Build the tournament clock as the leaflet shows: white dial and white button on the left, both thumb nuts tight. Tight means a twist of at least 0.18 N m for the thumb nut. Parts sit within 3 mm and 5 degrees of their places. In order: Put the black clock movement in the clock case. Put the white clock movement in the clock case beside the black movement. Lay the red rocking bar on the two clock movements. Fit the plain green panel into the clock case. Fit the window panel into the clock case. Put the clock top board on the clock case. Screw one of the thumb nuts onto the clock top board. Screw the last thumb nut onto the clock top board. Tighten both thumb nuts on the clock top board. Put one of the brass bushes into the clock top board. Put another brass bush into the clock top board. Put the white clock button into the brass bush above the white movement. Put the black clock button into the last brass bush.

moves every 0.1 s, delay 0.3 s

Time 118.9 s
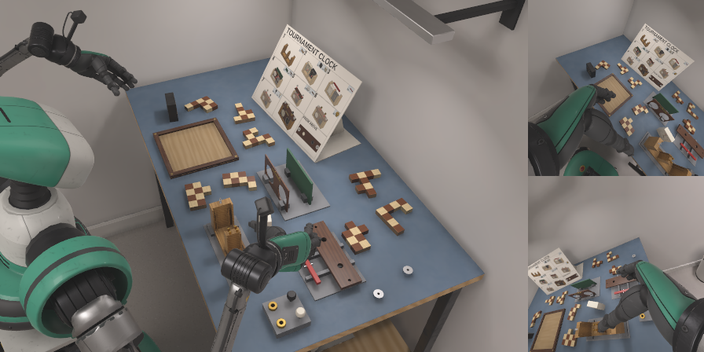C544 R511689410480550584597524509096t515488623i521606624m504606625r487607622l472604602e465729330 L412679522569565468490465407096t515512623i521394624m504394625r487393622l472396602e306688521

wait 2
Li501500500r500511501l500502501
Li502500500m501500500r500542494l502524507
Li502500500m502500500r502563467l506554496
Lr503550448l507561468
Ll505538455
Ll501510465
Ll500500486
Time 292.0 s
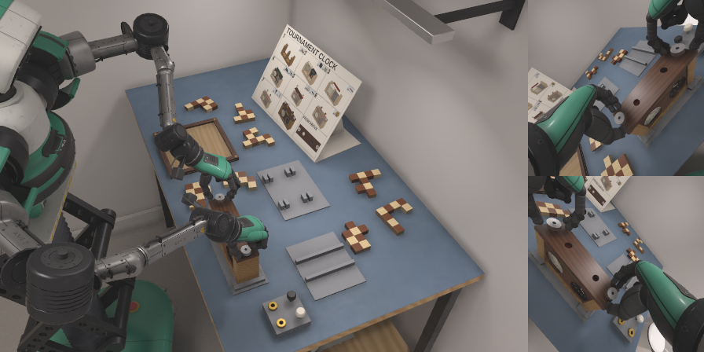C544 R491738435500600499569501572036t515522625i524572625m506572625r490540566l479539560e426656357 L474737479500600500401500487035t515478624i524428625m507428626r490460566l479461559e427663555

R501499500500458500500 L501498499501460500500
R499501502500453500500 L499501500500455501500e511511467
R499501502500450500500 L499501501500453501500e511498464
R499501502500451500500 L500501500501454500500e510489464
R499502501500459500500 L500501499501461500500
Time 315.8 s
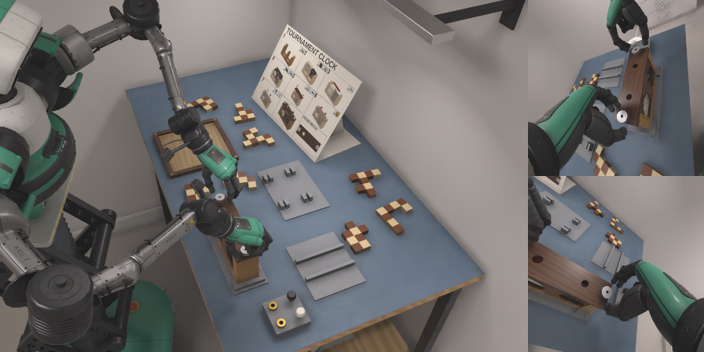C544 R492736433500600500594500534040t516519625i524574626m507574626r490540566l479539559e424667354 L474736480500600500413500549041t515481624i523425625m506426625r490459563l478460558e421652562

Ll500501501
R500500501t499502500i500498500m500498500 Lt500498500i500502500m500502500
R498501504500495500500t500505499i500497499m500497499 L498500498t500497500i500501500m500501500
R497501508500489500500t500502500i500498500m500498500 L497501495t501490499i500505499m500504499r500500499l500500499
R498502506500485500500 L498501496499500500500t500500501i500501500m501500500r500500501l501500500
R499502502500482500500 L499501498t500494499i500504499m500504499r500500499l501500499
R500502500500481500500 L500501500t499503501i500499501m500500501r500500501l500500501
R500501500500482500500 L500501500
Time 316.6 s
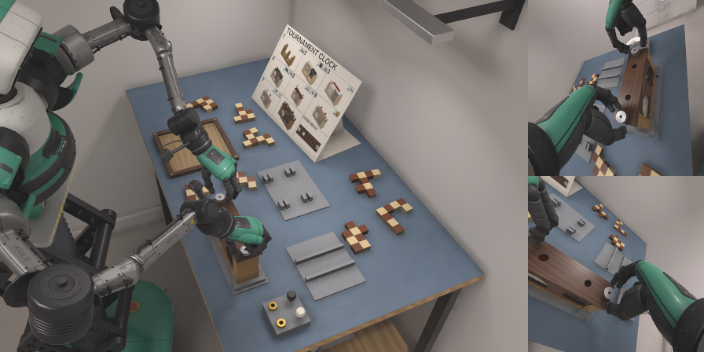C544 R491736435500600500591500541034t515523624i524572625m507572625r490540566l479539559e424667354 L474736479500600500413500549035t515477624i523428625m506428625r490459565l478461559e421652562

R500502500500482500500e501497501 L500502500l500500501
R500502500500482500500 L499502500
R501501501500483500500 L500502500
R500502501501486500500
R500501500501492500500
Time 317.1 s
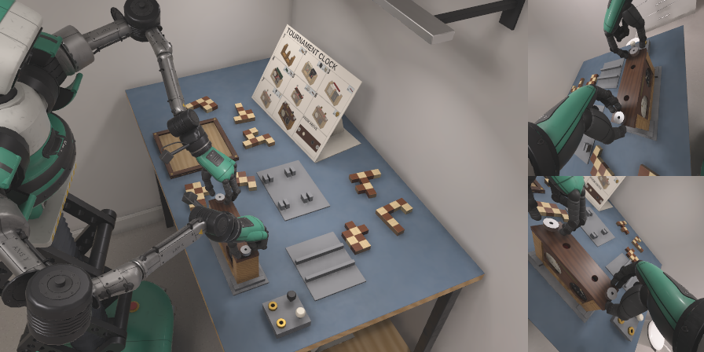C544 R491738435500600499573501569035t515522625i524572626m507572626r490540566l479539559e424666354 L474737478500600500413500548034t515478625i523428626m506429625r490459566l478461560e421653562

R500500499500497500500
hold
hold
hold
Rt500505500i500494500m500494500 Lt500494500i500506500m500505500
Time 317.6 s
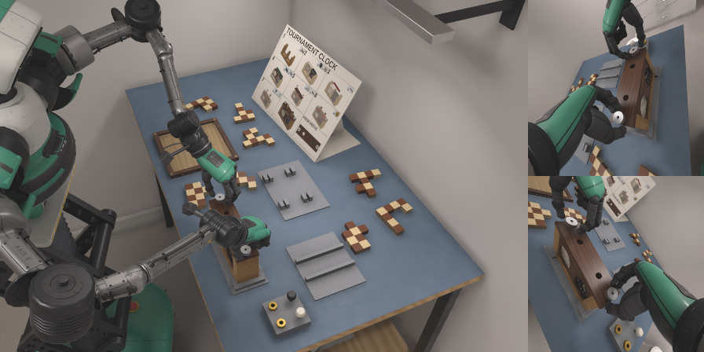C544 R491738435500600500557500582035t515522625i524572626m507572626r490540566l479539559e424667354 L474738478500600500413500549035t515478625i523428626m506429625r490459566l479461560e422653561

R499500500 L500500500501500500500
Rt500505500i500493500m500494500 Lt500494500i500507500m500505500
R500500500500501500500t500505500i500493500m500494500 L500500500t500495500i500507500m500505500
Rt500505500i500494500m500494500 Lt500495500i500507500m500505500
Rt499500500i500499500m500494500 Lt500500499i500502500m500506500
R499500500500501500500i500499499m500494500 Lt500497499i500503499m500501500
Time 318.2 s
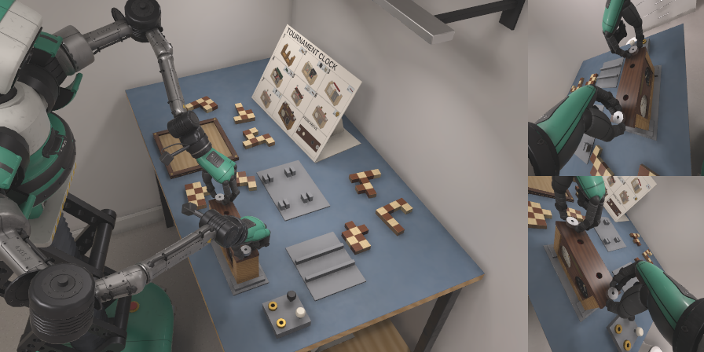C544 R491738435500600500557500582023t515527625i524565626m507565626r490540566l479539559e424667354 L474738478500600500413500549023t515472625i523435626m506434626r490459566l479461560e422653561

Rt500507498i499494498m499498498 Lt501488497i499508497m500504498r500500499l500500499
R500500500500502500500t501516496i499490497m499495497r500500498l500500498 Lt502480494i498512496m500507496r500500497l501500497
R500500500500504500500t502520494i498488497m499493496r500500497
R499499500500509500500l501500497 Lr500500497l501499497
R499499500500514500500r500500497 Lr500500497l501499497
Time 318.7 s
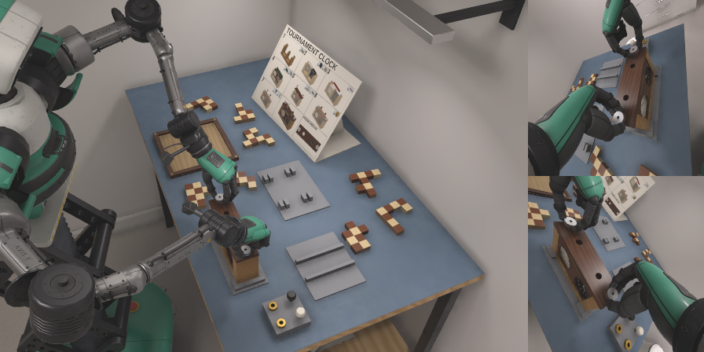C544 R491738436500600500559500581019t515528625i524563626m506560625r490540566l479539559e424667354 L474738478500600500413500549018t515471625i524438626m506438625r490459565l478461559e422653561

R500500500500517500500r500500497l501500498e500494499 Lt502483495
R500500500500517500500t504518495r500500497l500500498 Lr500500497l500500498
R500499500499511500500t505517495r500500497l500500498
Rl500500498 Lr500499497l500500498
R500500500500501500500t507520494i498489496m500493497r500501497l500501498
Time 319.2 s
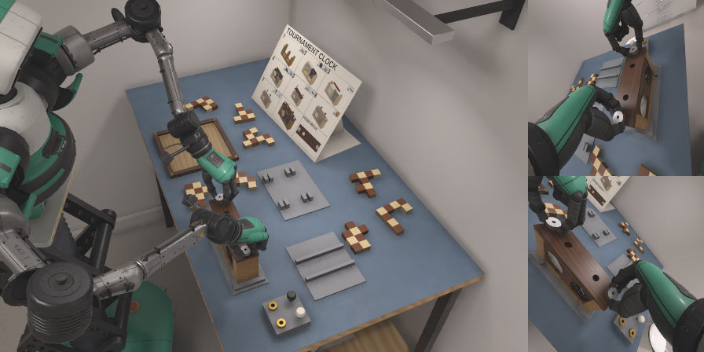C544 R491738435500600500575500566016t512529624i524561626m506559625r490540561l479539555e424665354 L474738478500600500413500549017t515470624i524438626m506438625r490460561l479460555e422653561

Rt508522493i498488496m500492496l500501498
Rt508524492i498487495m500491496 Lr500499498l500499499
Ri497487495r499501499l500501499
R499499500500503500500t509524492
R499500500500516500500r499501499 Lr499499499l500499499
R499500499500527500500
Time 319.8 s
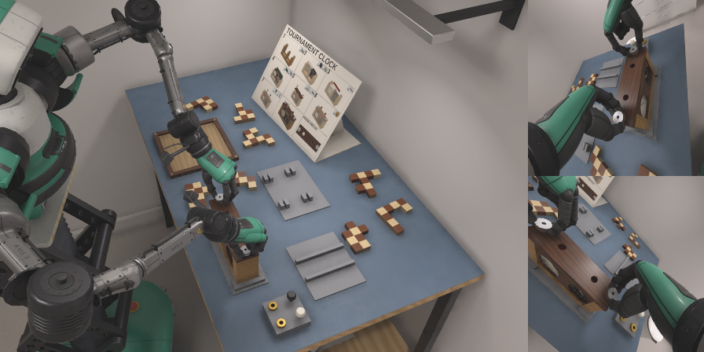C544 R491738435500600500580500561015t512530624i525561626m506559625r491541557l479541552e424665354 L474738478500600500413500549017t515470624i524438626m506438625r490459557l479460552e422653561

R499499499500521500500
Rt513523492m499489495r500501499
R500500500
hold
Rt515523492i497487495r500501500
